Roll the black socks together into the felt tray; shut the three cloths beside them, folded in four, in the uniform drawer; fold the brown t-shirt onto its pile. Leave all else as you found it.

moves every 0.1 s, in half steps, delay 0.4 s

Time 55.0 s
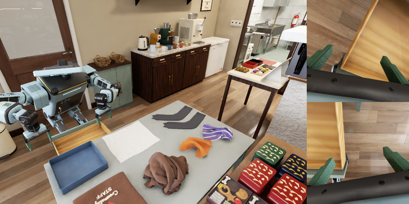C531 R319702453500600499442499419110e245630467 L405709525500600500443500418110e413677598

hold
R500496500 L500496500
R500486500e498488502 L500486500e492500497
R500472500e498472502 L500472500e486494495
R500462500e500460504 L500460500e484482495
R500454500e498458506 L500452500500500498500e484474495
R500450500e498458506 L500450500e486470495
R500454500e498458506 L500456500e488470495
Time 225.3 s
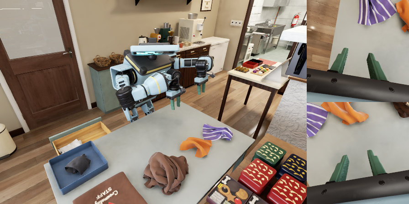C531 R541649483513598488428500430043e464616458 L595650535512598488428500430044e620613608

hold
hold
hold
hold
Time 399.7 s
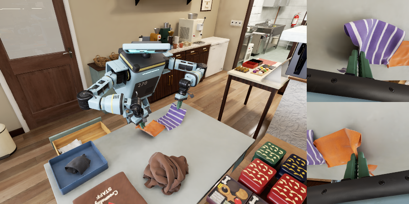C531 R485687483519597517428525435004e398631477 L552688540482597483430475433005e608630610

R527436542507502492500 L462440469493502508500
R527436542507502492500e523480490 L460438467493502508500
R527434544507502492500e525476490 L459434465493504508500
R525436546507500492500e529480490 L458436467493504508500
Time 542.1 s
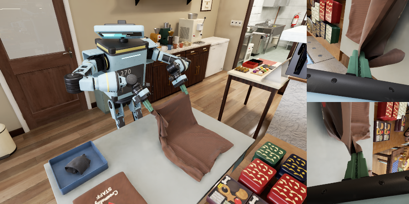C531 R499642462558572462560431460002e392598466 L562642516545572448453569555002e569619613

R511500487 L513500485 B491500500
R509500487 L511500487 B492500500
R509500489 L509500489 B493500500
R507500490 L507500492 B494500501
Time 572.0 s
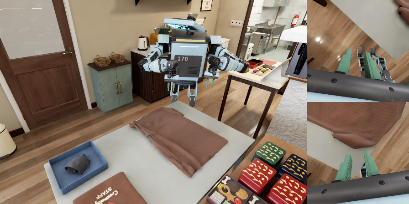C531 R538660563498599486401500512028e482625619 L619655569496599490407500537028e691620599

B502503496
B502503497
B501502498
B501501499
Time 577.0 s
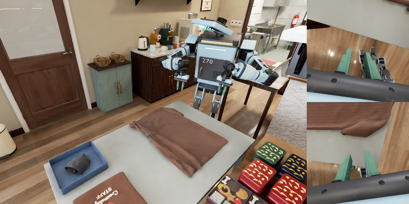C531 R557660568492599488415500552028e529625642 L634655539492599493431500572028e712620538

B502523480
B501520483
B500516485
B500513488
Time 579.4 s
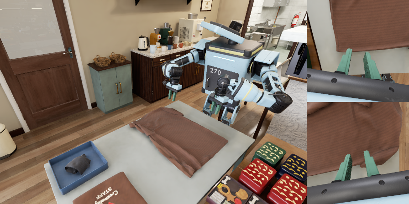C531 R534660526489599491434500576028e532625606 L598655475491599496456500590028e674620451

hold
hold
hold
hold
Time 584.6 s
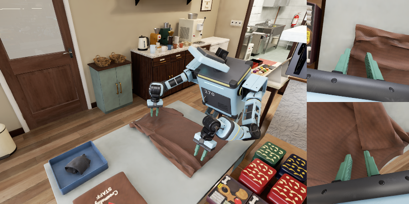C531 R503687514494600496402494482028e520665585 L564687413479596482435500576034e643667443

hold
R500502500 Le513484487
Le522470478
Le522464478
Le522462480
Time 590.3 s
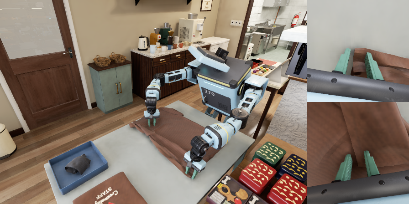C531 R498709512500600500402500482028e515646586 L553710401486598489435499576034e624647449

R500502498498500504500 L500510500508500505500
R500504498497500508497 L500510500513502509494
L500510500509502509500
R500500500500500502493 L498510504506502504492
L493510508504502502500
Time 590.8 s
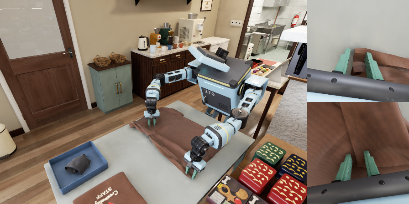C531 R498710512500600500402500482028e515646586 L552710401485598490435498576034e624647449

R498502500500500502496 L491510511504502502494
hold
R498502500500500500496 L491510509504500502495
R498502500500500500500 L489510511506500504500
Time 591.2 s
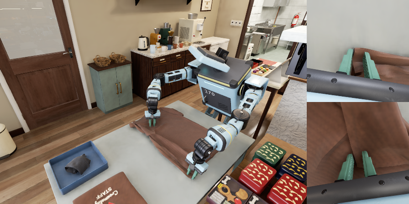C531 R499710511496600498402496482021e515646587 L553710400481598496436491576025e625648448

R498502500500500502497 L491510511506502504494
L491512511
R498500498500500500497 L491512509504502502497
R498502498500500500500
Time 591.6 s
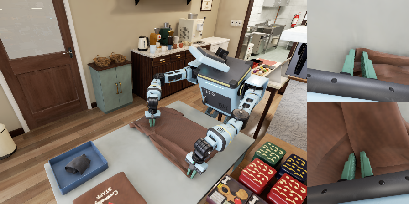C531 R498710512495600498402495482013e515646588 L553710401480598497436489576016e625648449

R500504500500500502495 L493512508504500502500
L493512508504500504500
hold
hold
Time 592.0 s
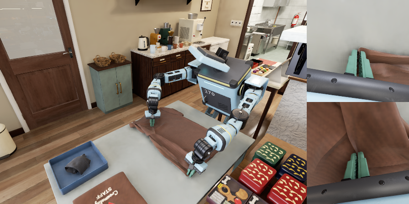C531 R498710511494600498402494482004e514646588 L552710402479598499437487577007e624648449

hold
hold
R492492497 L492506503498500502500
R486482495498500502500 L490500501492500503500
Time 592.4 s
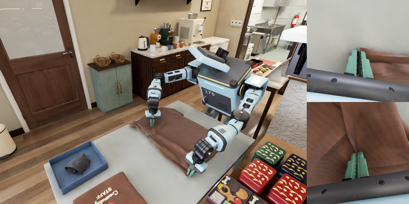C531 R499710512493600498402493482002e514646588 L552710402477597500437486576007e625648448

R483472493494500504500 L492492497488498503495
R481466493494500504500 L494484494484496503500
R481462493494500504500 L493478491482496505500
R481464493494500504500e498478504 L493478491482498505500
R482472495494500504500 L495482492486498503500
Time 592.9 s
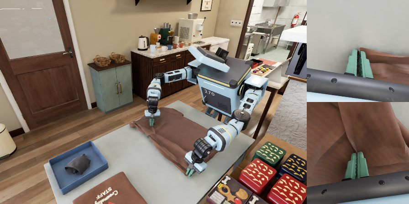C531 R497707511493600497402492482002e514644589 L550710402476597495437488577006e629648446

R488478495 L496488496490498501500
R494488498 L498494496494498500500
R498496498 L500498498
hold
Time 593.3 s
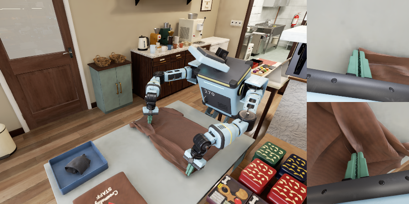C531 R493700510491599493402489482002e514641589 L549706401474595483436496576002e632646443

hold
hold
hold
hold
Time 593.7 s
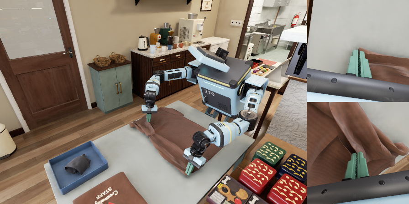C531 R491697509490599491402488482002e514640589 L548704400474594478435499576002e633645442

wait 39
R490492493496498504500 L496498498496500504500
R481484487493498508500 L492494493494500506500
R475478482491498511500 L491492491493500508500
R472476478491498513500 L489492489493500510500e506492494
R464472475491496513500 L489492489491500509500
R462468473489496515500 L489488487491500511500
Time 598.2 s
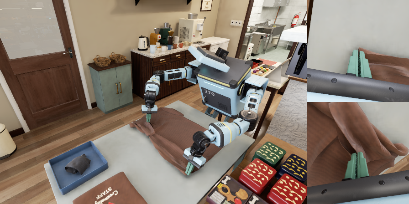C531 R491697508489599490403487482002e514640589 L548704400473594477435500576002e634645442

R460466471487496517500 L487490487491500511500
R458466469487496519500 L487490487489500511500
R458468469487496519500 L485490487489500513500
R458472471487496517500e503488492 L485490485489500513500
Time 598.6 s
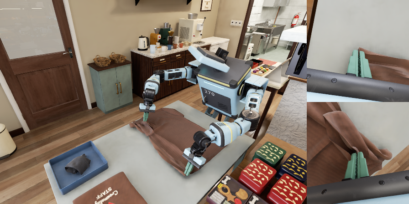C531 R483690503479596482405476481002e514637587 L546702397466590471435500576002e636644440

R460476473487496517500 L485494485489500511500
R462480473487496517500 L485496487489500511500
R462484473489496519500 L485496487489500511500
R462488473488496521500 L485496485489498511500
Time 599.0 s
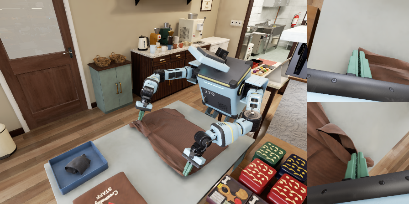C531 R475684497469591473409463481002e514636586 L543700395459585466435499576002e637644440

R462490473488496521500 L483496483489498513500
R460490475488496521500 L481496483489500513500
R458488473488496523500 L481496483489500513500
R458488473488494525500 L481496483489500513500
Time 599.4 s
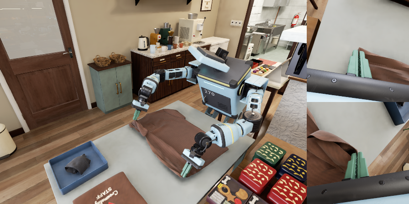C531 R466679491458583464415450482002e515635584 L540699392452578459435500576002e638645439

R460488473488494523500 L481496483489500513500
R460490475486496523500 L481496483489500513500
R464490475486496523500 L481496485489500513500
R466492477488496521500e507506481 L483498485489500511500
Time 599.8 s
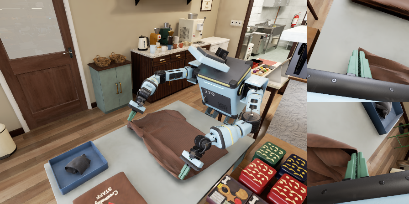C531 R457677485447572456425435484002e516637581 L536698388445569453434500576002e637647440

R469490480491496519500 L485496487489500511500
R473490482493496516500 L487496489491500509500
R479496486493498514500 L491500491493500508500
R485496489493498512500 L492498493496500506500
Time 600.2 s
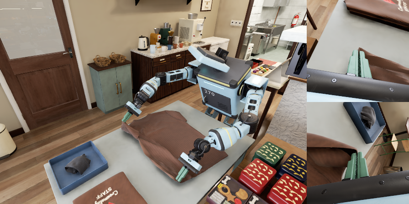C531 R449674479438558447438422488002e517640578 L532697384439559448435499576002e635649442

R490498495
L498498498
hold
hold
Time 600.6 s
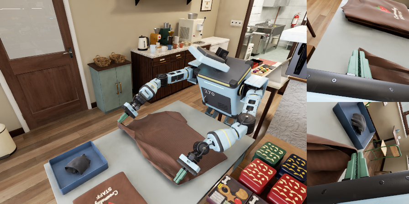C531 R443673475433546442449415492002e519641573 L529696382435551444435500576002e633652443

hold
hold
hold
hold
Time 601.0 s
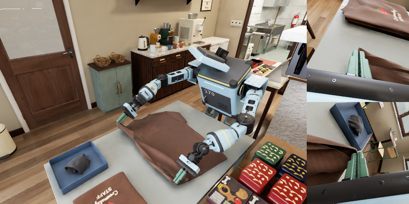C531 R442672475432544441451413493002e520642572 L528696381434550444435500576002e633652444

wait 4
R508490505 L510494507
R519480513 L519486515e532486474
R527470520 L527478520
R532468524 L532476524
R536462527 L536472527
R538462529 L538470531
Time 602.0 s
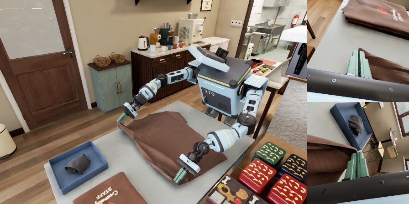C531 R443671475432544441451413493002e519642574 L530695382434550444435500576002e634652443

R540462529 L538470531
R540460531e490474547 L538470531
R544458533 L540468533
R547458538 L543464535
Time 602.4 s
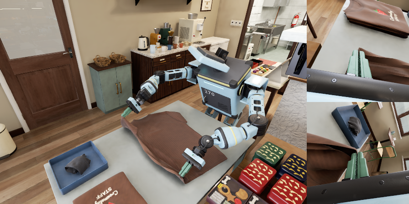C531 R450663481432543441451413493002e515639585 L537690388434550444435500576002e645649436

R553458542500500502500 L547462538500500500500e553476486
R557452546498500504500 L549458538498500502500
R559450547498500504500e498480552 L549458540
R559450547498500504500e500476548 L549456540498500502500
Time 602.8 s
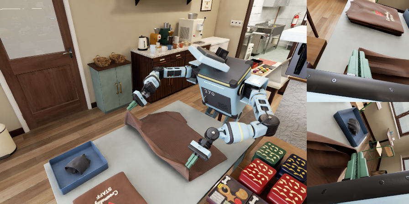C531 R460654488432543441451413493002e512634595 L546682396434550444435500576002e657645433

R555456544498500502500e503478546 L545460536
R549460540498500502500 L542462531498500502500
R538468531498500504500 L532468526
R528480524 L525482520
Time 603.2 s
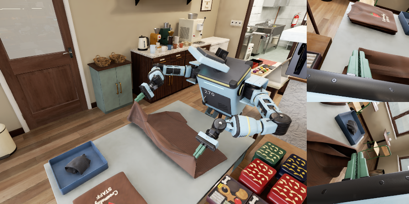C531 R474643500430540440454411495002e511629610 L558672405433548443435500576002e671641430

R515484513 L513488509
L504496502
hold
hold
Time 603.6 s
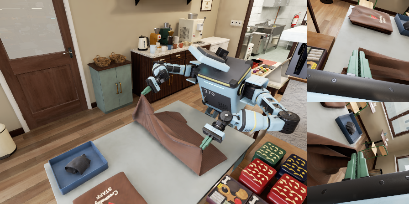C531 R483636507430538440455411496002e512626615 L565666411433547443435500576002e677638430

hold
hold
R500494500 L500492500e502506500
R502478500498500502500e498510496 L500478500e500518504
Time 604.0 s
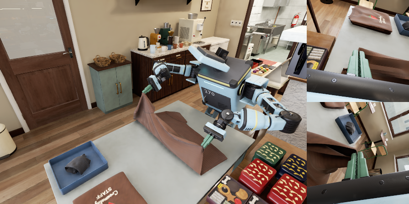C531 R484635508430538440455411496002e512626617 L566665412433547443435500576002e679638430

R502462500e500512494 L500464500500500502500e500514506
R500452500e503500492 L500452500498500502500e499504508
R500442502e505490490 L500444500e495498510
R502446502498500502500e506480494 L500448500e497488512
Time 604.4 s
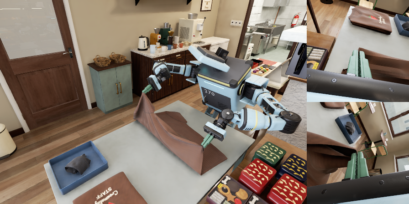C531 R484634508430537440456410496002e512625617 L566663412433547443435500576002e679638430

R502452500e508472499 L500452500500498502500e499480512
R502454500e510470499 L500454500e499476512
R500456502500500502500e510470499 L500456500498500500500e499476514
R500456502e512470499 L500456502e501476514
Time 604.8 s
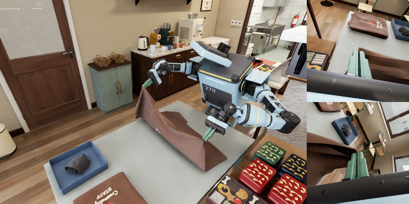C531 R484620508429536439456410497002e513624615 L566650412433546442435500576002e679638432

R502458500e514468499 L502458502e501474516
R502456500e516466499 L502458500500500502500e501474518
R500458500e518468499 L500460500e499476520
R500464500e520472500 L500462500e496478524
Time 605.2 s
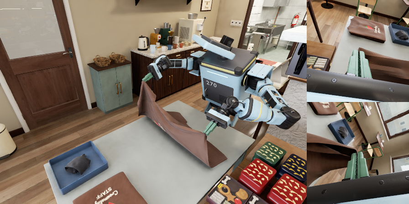C531 R485611509429535439457410498002e515619614 L566641412432545442435500576002e678634434

R500470500e524476498 L500468500e496482528
R498480500e526480498 L500480500500500498500e496486532
R496498496502500498500e528490496 L498498500502500496500e493496534
R494514496502500496500e517508493 L498514498502498496500e492512525
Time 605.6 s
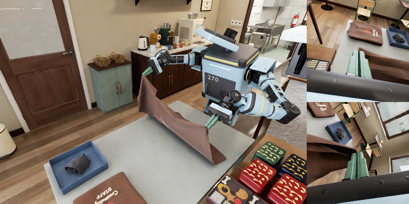C531 R485601509429535439457410498002e519610614 L567631412432545442435499576002e678627439

R496514498e504512494 L500516498e495516512
R498510500 Le498512500
hold
hold
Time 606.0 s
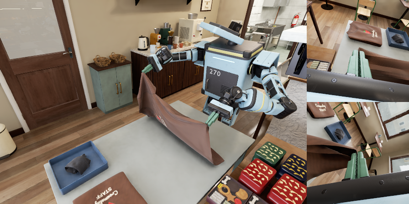C531 R484598508429536439456410497002e524607613 L566628412433546442435500576002e677626445

hold
hold
hold
hold
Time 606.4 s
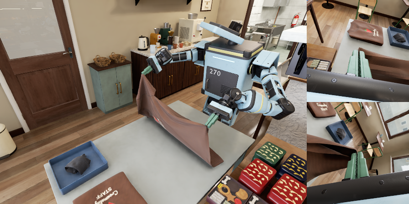C531 R484600508430538439455411496002e524609613 L566630412433547442434500575002e677628446

hold
hold
hold
hold
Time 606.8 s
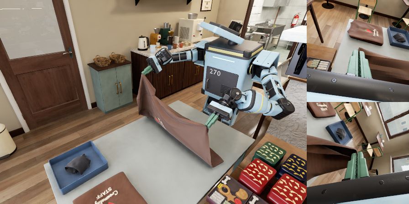C531 R484600508430537439455411496002e524609613 L566630412433547442434500576002e677628446

hold
hold
hold
hold
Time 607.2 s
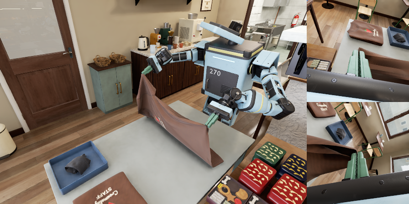C531 R484600508430537439455411496002e524609613 L566630412433547442434500576002e677628446

hold
hold
R500498500
hold
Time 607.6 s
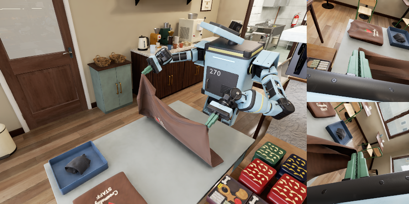C531 R484600508430537439455411496002e524609613 L566630412433547442434500576002e677628446

hold
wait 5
R500496500 L500496500
R500494500 L500494500
R502494502e490508495 L500494500e497508492
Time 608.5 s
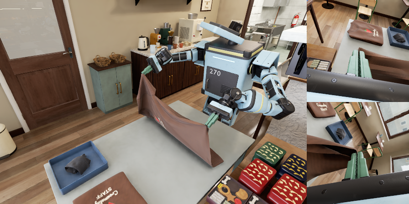C531 R484600508430537439455411497002e524609613 L566630412433547442434500576002e677628446

Re484516493 Le495518486
R500502500e481522491 L500500500e493524483
R500482500e483516489 Le491518481
Re481520487 Le489524481
Re481526485 Le487530481
